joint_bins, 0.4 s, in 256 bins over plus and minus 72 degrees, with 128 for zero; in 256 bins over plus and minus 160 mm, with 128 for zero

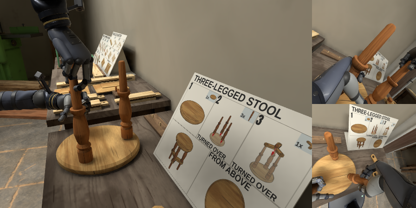R joints 128 16 -116 125 107 -74 150, 359 -35 276, -21 30 -93, 56 -75 -36, 18, tips 16 30 124, 24 63 125, 6 64 126, -10 43 56, -22 42 51. L joints -17 31 -15 116 114 -28 -12, 394 73 155, 1 -99 -12, -99 1 -16, 44, tips 0 28 112, 19 -31 80, 6 -32 77, -8 -25 78, -18 -30 93. Torso joints 697. Base. Camera 260 -635 437, 47 80 -37, 86 -51 -2

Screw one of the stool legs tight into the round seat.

126 130 129 129 123 128 113 52 127 113 132 129 134 130 128 140 132 128 128 128 128 128 128 128 128 128 128 128 128 128 118 128 128 128 128 128 128 128 128 128 128 128 128 128 128 128 128 128 128 128
